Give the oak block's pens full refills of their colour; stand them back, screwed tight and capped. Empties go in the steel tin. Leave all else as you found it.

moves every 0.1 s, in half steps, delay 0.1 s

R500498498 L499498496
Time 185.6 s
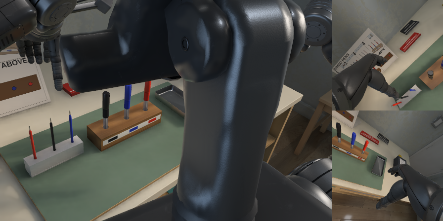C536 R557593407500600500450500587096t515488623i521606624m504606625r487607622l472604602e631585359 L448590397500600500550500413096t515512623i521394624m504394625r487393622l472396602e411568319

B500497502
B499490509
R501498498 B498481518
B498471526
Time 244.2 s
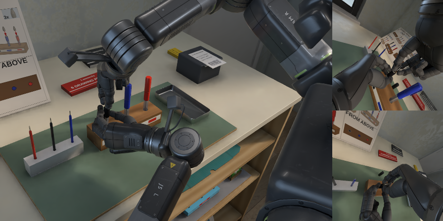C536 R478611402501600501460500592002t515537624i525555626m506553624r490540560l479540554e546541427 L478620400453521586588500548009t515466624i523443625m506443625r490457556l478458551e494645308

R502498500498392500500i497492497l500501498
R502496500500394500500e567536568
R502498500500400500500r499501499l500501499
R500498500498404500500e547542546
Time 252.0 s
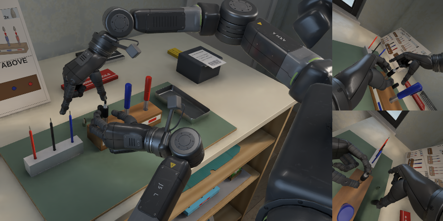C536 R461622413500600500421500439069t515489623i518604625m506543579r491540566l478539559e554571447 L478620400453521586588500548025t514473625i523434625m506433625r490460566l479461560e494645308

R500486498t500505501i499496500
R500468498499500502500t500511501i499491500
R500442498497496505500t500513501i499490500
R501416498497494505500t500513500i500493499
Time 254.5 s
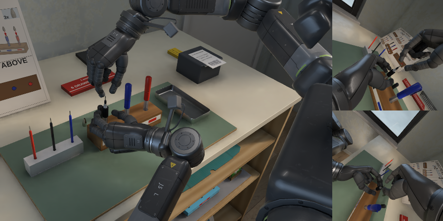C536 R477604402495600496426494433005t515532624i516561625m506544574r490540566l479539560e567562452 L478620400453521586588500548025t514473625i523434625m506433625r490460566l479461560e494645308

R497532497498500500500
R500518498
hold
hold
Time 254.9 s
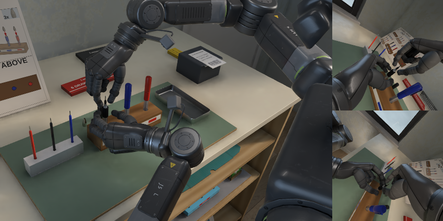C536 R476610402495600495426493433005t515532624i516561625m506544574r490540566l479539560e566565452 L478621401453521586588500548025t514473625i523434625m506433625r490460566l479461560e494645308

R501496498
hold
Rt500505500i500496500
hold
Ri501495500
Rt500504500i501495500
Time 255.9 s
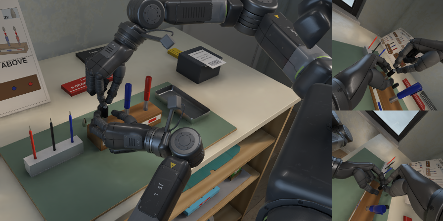C536 R476610402495600495426493433000t515538625i516555627m506544574r490540566l479539560e566565452 L478620401453521586588500548025t514473625i523434625m506433625r490460566l479461560e494645308

hold
Rt501510498i501493498m500500497r500500497l501500497
Rt500505499m500500497r500500497
Ri500497499m500500497l501501498
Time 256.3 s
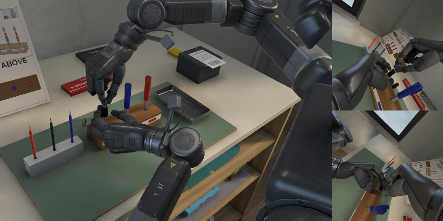C536 R476610402495600495426493433000t516541624i517551625m506544571r490540563l479539557e566565452 L478620400453521586588500548025t514473625i523434625m506433625r490460566l479461560e494645308

Rr500501498l500501498
Rt500505499i501496499
R500496498t500508499i501496499
R501484498t500504499i500501500m500500501r500500501l500500501
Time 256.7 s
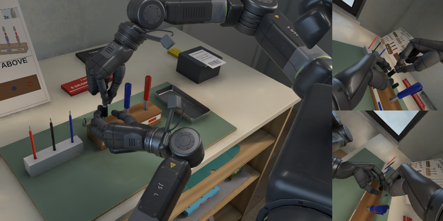C536 R476610402495600495426493433000t515540625i517549625m506544568r490541561l479540555e566565452 L478620401453521586588500548025t514473625i523434625m506433625r490460566l479461560e494645308

R501466498t500498500i499506501m500500504r500500502l501499502
R500458498t500493499i498511500m500500506r500500504l500499504
R501462496t500492500i498515502r500501503l501498503e499480494
R501474496i499510500r500500502l500500502
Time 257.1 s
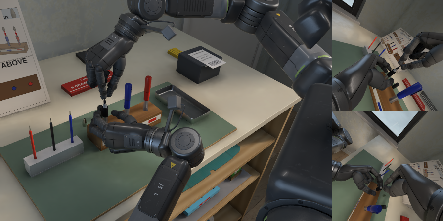C536 R476604402495600495426493433000t515537624i516555626m506543573r490540564l479539558e566564452 L478620401453521586588500548025t514473625i523434625m506433625r490460566l479461560e494645308

Ri500504500r500500502l500500501
Ri500500499
hold
hold
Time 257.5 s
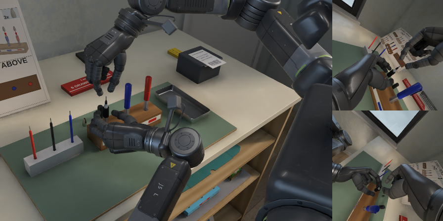C536 R476602402495600495426493433005t515532625i516561625m506544574r490541566l478539559e566561451 L478620401453521586588500548025t514473625i523434625m506433625r490460566l479461560e494645308

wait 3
R501516498502498500500
R503534497
R503540497
R502532500
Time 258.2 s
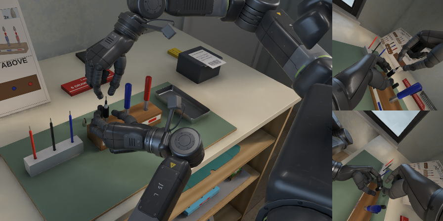C536 R477605402495600496427494432005t515532625i516561625m506544574r490541566l478539559e566563452 L478620400453521586588500548025t514473625i523434625m506433625r490460566l479461560e494645308

R501518498
hold
hold
hold
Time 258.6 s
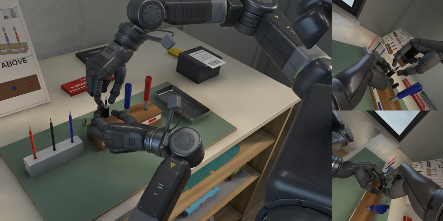C536 R477610402495600496427494432005t515532625i516561625m506544574r490541566l478539559e566565452 L478620401453521586588500548025t514473625i523434625m506433625r490460566l479461560e494645308

Rt500506500i500496500
hold
Rt500506500i500495500
Rt500506499i501495500
Rt500506499i501495500
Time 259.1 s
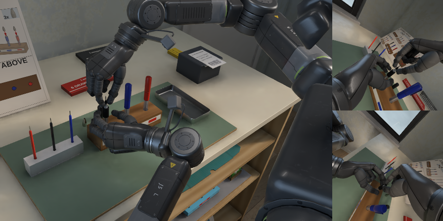C536 R477610402495600496427494432000t515538625i516558625m506544574r490541566l478539559e566565452 L478620401453521586588500548025t514473625i523434625m506433625r490460566l479461560e494645308

Rt500502499i500498499
Rt501505498i501495498m500500498r500500498l501500499
Rm500500497r500500497l501500497
Rt501506498i501494498m500500497
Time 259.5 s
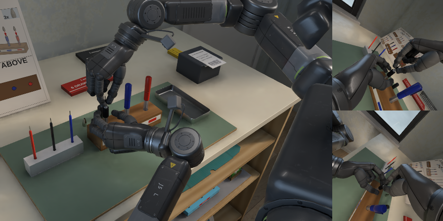C536 R477610402495600496427494432000t515539624i516556626m506544574r490541566l479539559e566565452 L478620401453521586588500548025t514473625i523434625m506433625r490460566l479461560e494645308

Rm500500497r500500497
Rm500500497r500500497l500501498
Rm500500497
hold
R501494498m500500498r500501498l500501499
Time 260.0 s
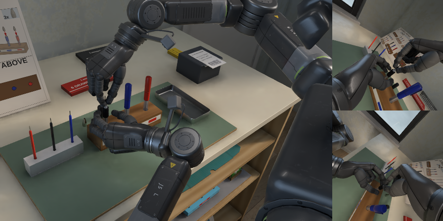C536 R477610402495600496427494432000t515540624i516556625m506544569r490541561l479540555e566565452 L478620401453521586588500548025t514473625i523434625m506433625r490460566l479461560e494645308

R501480498
R500462498e499480494
R500438498e500470492
R501420496e497464488
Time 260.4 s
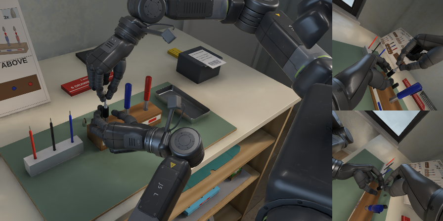C536 R477605402495600496427494432000t515540624i516556625m506544567r490541559l478541554e566564452 L478620401453521586588500548025t514473625i523434625m506433625r490460566l479461560e494645308

R501402496e495464487
R501390498e496458483
R510390506502500501500e502458485
R524402515505498505500e516460492
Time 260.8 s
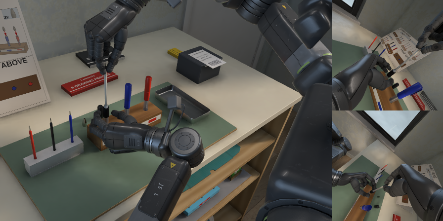C536 R477585402495600496427494432000t515540624i516555625m506544567r490541559l478541554e566556449 L478621400453521586588500548025t514473625i523434625m506433625r490460566l479461560e494645308

R552442534513494511500e551482514
R576486555518492516500e585508534 L501498498
R589518566521490519500e603528542
R592522570521490519500i501494498e611536538
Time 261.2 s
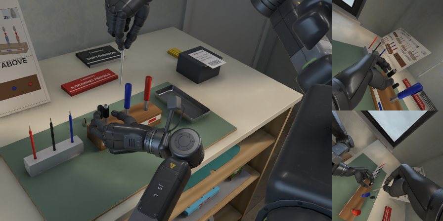C536 R488576411486599505430494429000t515540624i516555625m506544567r490541559l478541554e576552452 L478621400453521586588500548025t514473625i523434625m506433625r490460566l479461560e494645308

R591522568521490519500m500500499e611542530
R591522566521490519500l500500499e614546521
R590524564521490519500e616550512
R589524566521490519500
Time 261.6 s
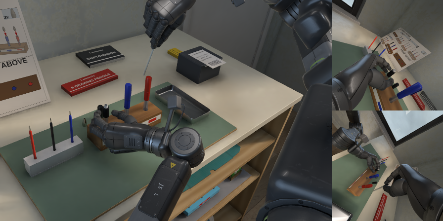C536 R506581426471594518436495423000t515540624i516555625m507544567r490541559l478541554e599560458 L478621400453521586588500548025t514473625i523434625m506433625r490460566l479461560e494645308

R591524566523490519500
R590532562523490519500
R582548547525492527500
R573570529529494534500
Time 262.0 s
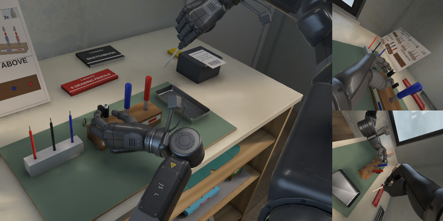C536 R525589441453582532443499418000t515540624i516555625m507544566r490541559l478541553e630576455 L478620401453521586588500548025t514473625i523434625m506433625r490460566l479461560e494644308

R557586506530496536500e626566433
R538586488525498533500e603552435
R523570484519500526500e574538442 Le499502504
R515548486513500519500
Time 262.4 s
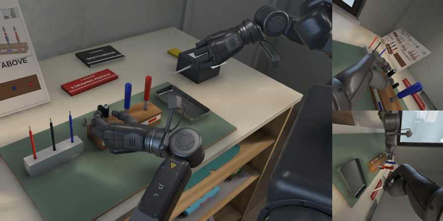C536 R533605442435562544444500417000t515540624i516555625m507544566r490541559l478541553e652587442 L478620400453521586588500548025t514473625i523434625m506433625r490460566l479461560e493645308

R508524492507500511500
R503510495
hold
hold
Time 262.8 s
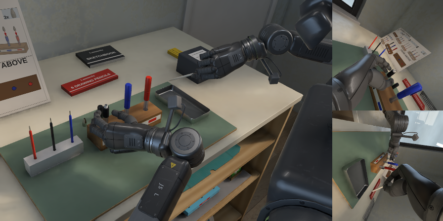C536 R534608441432558546444500417000t515540624i516555625m507544566r490541559l478541553e655588439 L478620400453521586588500548025t514473625i523434625m506433625r490460566l479461560e493645308

hold
hold
R501510498503500503500
R503526495506500507500
R505542495506500509500
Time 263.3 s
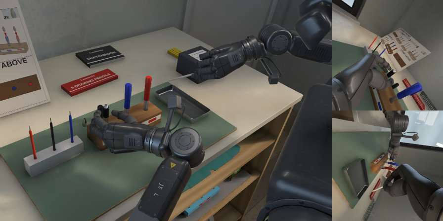C536 R534609441432557546444500417000t515540624i516555625m507544566r490541559l478541553e655588439 L478620400453521586588500548025t514473625i523434625m506433625r490460566l479461560e493645308

R506550492507500511500
R506552492507500511500
R506548492506500509500e513504486
R503538497505500505500e504510493
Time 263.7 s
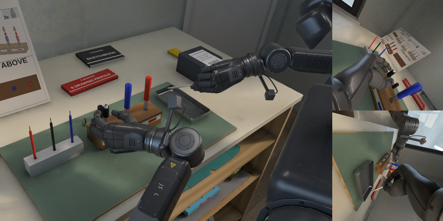C536 R536619440428550549444500417000t515540624i516555625m507544566r490541559l478541553e659588435 L478620400453521586588500548025t514473625i523434625m506433625r490460566l479461560e493645308

R501528498e500506498
R500514498e496502501
Re500500500
hold
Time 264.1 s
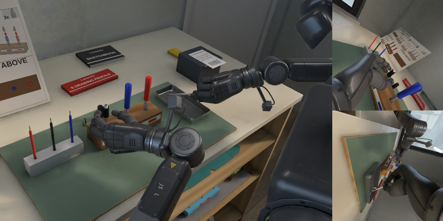C536 R536625440427547550444501417000t515540624i516555625m507544566r490541559l478541553e660589434 L478620400453521586588500548025t514473625i523434625m506433625r490460566l479461560e493645308

hold
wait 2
R497498497t502505499
hold
R497498497
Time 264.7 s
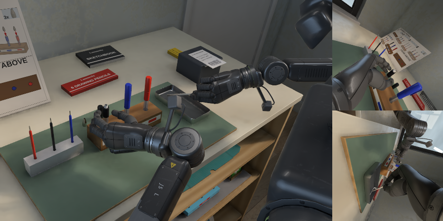C536 R536625440427547550444501417000t516540624i516555625m507544566r490541559l478541553e660589434 L478620400453521586588500548025t514473625i523434625m506433625r490460566l479461560e493645308

hold
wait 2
Rt500503499i500497499
Rt499500500i500499500
Rt500499500i500501500
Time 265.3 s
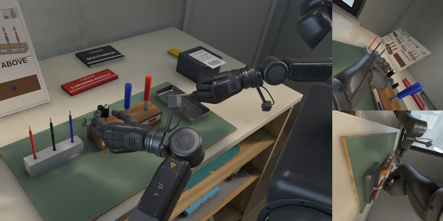C536 R536625440427547550444501417000t516540624i516555625m507544566r490541559l478541553e659589435 L478620400453521586588500548025t514473625i523434625m506433625r490460566l479461560e493645308

R500496498t500498500i500502500
R497480497498500500500t501498500i500503500
R495458497495500495500t501497500i500503500
R481436499478506479500t500495500i500504500m500500502r500500502l500500502
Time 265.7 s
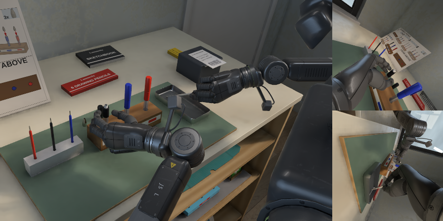C536 R536624440427547550444500417000t516538625i516557625m507544566r490541559l478541553e659589435 L478620400453521586588500548025t514473625i523434625m506433625r490460566l479461560e493645308

R468422502457514459500t499495500i499503500m500498504r500500503l500500503
R454412507440522443500m500499504r500500504
R446410507432524435500t499499500m500499504l501498503
R436408500427526432500l501498503e337430582
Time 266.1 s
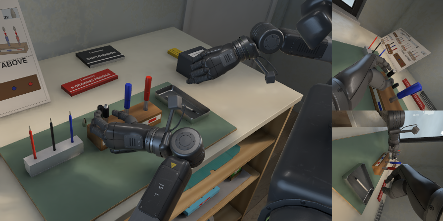C536 R530608440452580535435493425005t516532625i516561625m507543570r490541562l478541556e638581451 L478620400453521586588500548025t514473625i523434625m506433625r490460566l479461560e493645308

R429416487430526435500m500500502r499500502e337424555 Le501496498
R414436462449526451500m500501502l500500502e354434533
R404464439470524470500e376448515
R400486424486522487500r500499501e394460504
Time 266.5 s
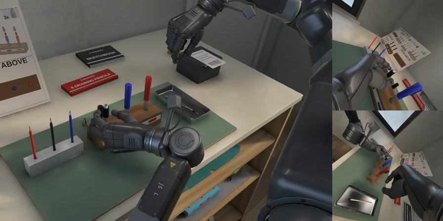C536 R518595436489599502421493439004t515532625i515561625m507543573r490541564l479539559e614570459 L478621401453521586588500548025t514473625i523434625m506433625r490460566l479461560e494644308

R401496418495520497500e402458494
R402500415500518502500
R402500415502518501500r500500501
R403502417500518502500
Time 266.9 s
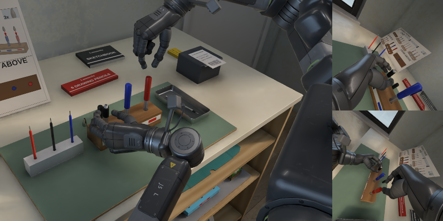C536 R498594420496600497413495451005t515532625i515561625m507543574r490540565l479539560e592561458 L478620400453521586588500548025t514473625i523434625m506433625r490460566l479461560e493645308

R400504416501518504500e398462462
R401504418501518504500e402462455
R403500417501518504500e400466445
R403500417501518504500e399470435
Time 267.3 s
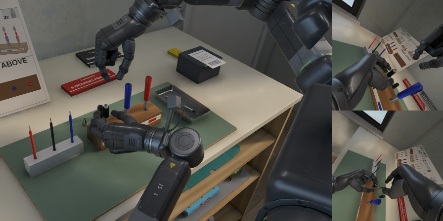C536 R478595404496600498407495463005t515532625i515561625m507543574r490540566l479539560e571554450 L477621400453521586588500548025t514473625i523434625m506433625r490460566l479461560e493645308

R405508417502518501500
R413516423501514504500
R426526434501512504500
R447528452
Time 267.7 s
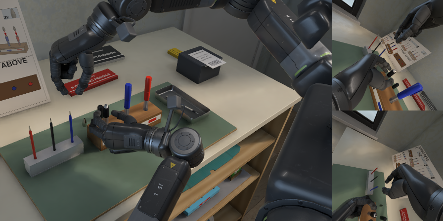C536 R458596387495600498404495474005t515532625i515561625m507543574r490540566l479539560e551549436 L477620400453521586588500548025t514473625i523434625m506433625r490460566l479461560e494645308

R465522468500504502500e465504466
R484512485e483500482
Re497498495
hold
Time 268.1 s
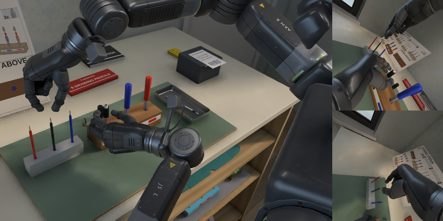C536 R450601379495600499403495478005t515532625i515561625m507543574r490540566l479539560e542550429 L477620400453521586588500548025t514473625i523434625m506433625r490460566l479461560e494645308

hold
hold
hold
hold
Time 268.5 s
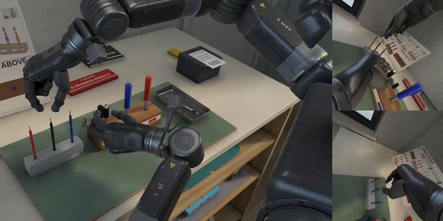C536 R450601380494600499403494478005t515532625i515561625m507543574r490540566l479539560e543550429 L477620400453521586588500548025t514473625i523434625m506433625r490460566l479461560e494645308

hold
hold
R504498499
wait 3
R504512499
R506530499500502500500
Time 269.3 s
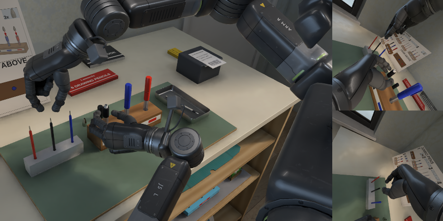C536 R450601380494600499403494478005t515532625i515561625m507543574r490540566l479539560e543550429 L477620400453521586588500548025t514473625i523434625m506433625r490460566l479461560e494644308

R506542499
R504542499
R504536499
R504528499
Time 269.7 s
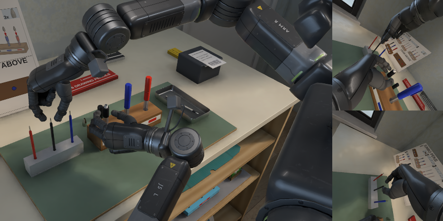C536 R451608380494600499403494478005t515532625i515561625m507543574r490540566l479539560e542553430 L477620400453521586588500548025t514473625i523434625m506433625r490460566l479461560e494645308

R502514500500500502500
hold
hold
hold
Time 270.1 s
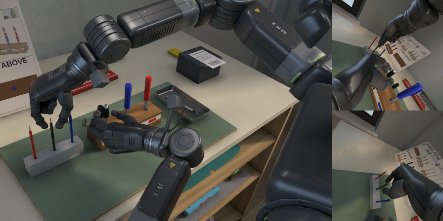C536 R451612380493600499403493478005t515532625i515561625m507543574r490540566l479539560e542554431 L477620400453521586588500548025t514473625i523434625m506433625r490460566l479461560e494644308

Rt500506500i501495500
hold
Rt500506500i501495500
Rt499506500i500495500
Rt499506500i500495500
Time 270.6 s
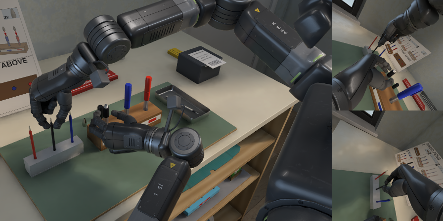C536 R451612380493600499403493478000t516538625i516557626m507543574r490540566l479539560e542554431 L477620400453521586588500548025t514473625i523434625m506433625r490460566l479461560e494644308

Rt500504498i500496498r500500499l500500499
Rt501505497i501494497m500500497r500500497l501500497
hold
Rt501509498i501491498m500500497r500500497
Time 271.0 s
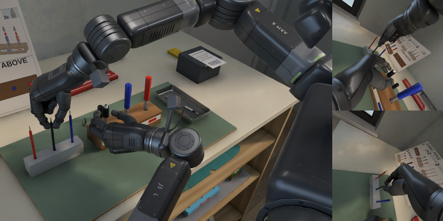C536 R451612380493600499403493478000t515539625i516556626m507544573r490540565l478539559e542554431 L478620400453521586588500548025t514473625i523434625m506433625r490460566l479461560e494645308

Rm500500497r500500497l500500498
hold
Rm500500497r500501497l500501498
hold
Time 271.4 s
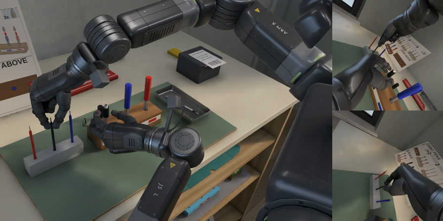C536 R451612380493600499403493478000t515540625i516555626m507544569r490540561l479539556e542554431 L477620400453521586588500548025t514473625i523434625m506433625r490460566l479461560e494644308

R502496500t502507498i501493498l500501499
R502484500
R502466500
R500444498m500500501r500500501
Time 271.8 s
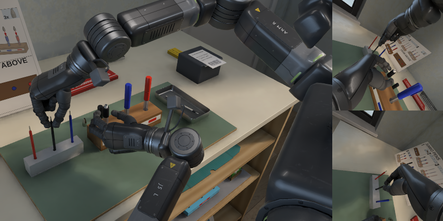C536 R451611380494600499403494478000t515539625i516555626m507544567r490541560l478540554e542554431 L477620400453521586588500548025t514473625i523434625m506433625r490460566l479461560e494645308

R500428498e505470488
R501410498
R503398497
R504390499
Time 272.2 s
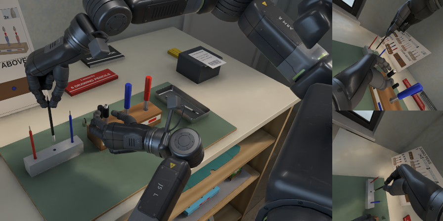C536 R451595380493600499403493478000t515539625i516555626m507544568r490541560l478540554e544549429 L477620400453521586588500548025t514473625i523434625m506433625r490460566l479461560e494645308

R507396502500494500500e509468485
R528418522500474500500
R554446542500450500500
R574474564500432498500
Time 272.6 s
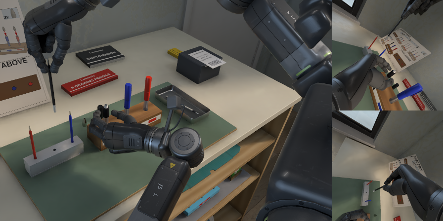C536 R454577382494600498406493467000t515539625i516555626m507544568r490541560l478540554e547543428 L477620400453521586588500548025t514473625i523434625m506433625r490460566l479461560e494644308

R582492570500422498500
R582502570500420498500
R580508564500422500500e522550540
R559524545500442500500e517536527
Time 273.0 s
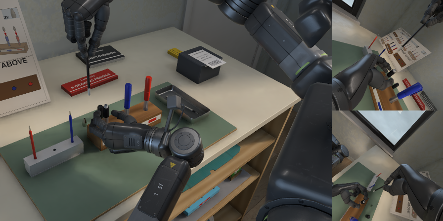C536 R470575396495600495435494424000t515539625i516555626m507544568r490541560l478540554e553554441 L478621401453521586588500548025t514473625i523434625m506433625r490460566l479461560e494644308

R535542526500466498500t501508497i502491497m500500499r500500499e507538519
R517546510500484498500e503532514
R507538502t500507498i501493498
R501520498
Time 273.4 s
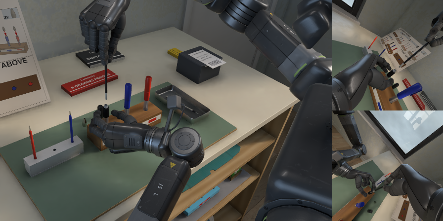C536 R477583402496600494454493411000t515539625i517554626m507544567r490541560l478540554e556562446 L477620400453521586588500548025t514473625i523434625m506433625r490460566l479461560e493645308

R501508496501500498500t501507498
Rm500500501r500500501
hold
hold
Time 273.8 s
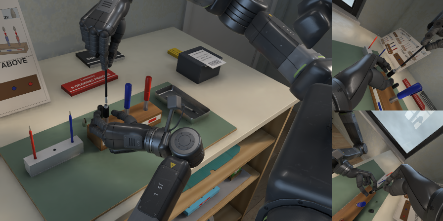C536 R477585402497600495454494411000t515540625i516555626m507544568r490541560l478540554e557563446 L478620400453521586588500548025t514473625i523434625m506433625r490460566l479461560e494645308

hold
hold
hold
R499498496
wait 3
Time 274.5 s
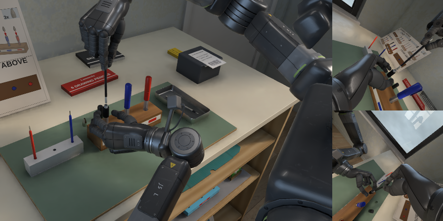C536 R477585401497600495454494411000t515540625i516555626m507544568r490541561l478540554e556563446 L478620400453521586588500548025t514473625i523434625m506433625r490460566l479461560e494645308

Rt502507498l501499500
hold
hold
Rl501499500
